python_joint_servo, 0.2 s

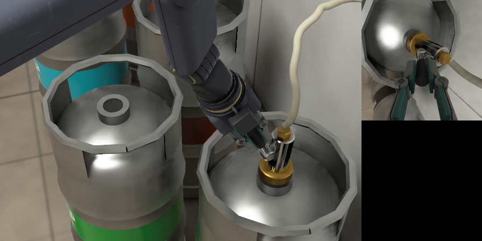R joints -28 84 16 75 73 -25 28, 580 310 684, 47 8 -88, 87 15 47, 17. Camera 310 -250 1357, 18 67 -72, 96 -27 -2
arm.servo_j([-0.486, 1.458, 0.287, 1.308, 1.282, -0.431, 0.483])
arm.gripper.move(0.017)

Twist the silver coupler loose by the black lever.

arm.servo_j([-0.443, 1.435, 0.270, 1.354, 1.126, -0.335, 0.462])
arm.gripper.move(0.000)
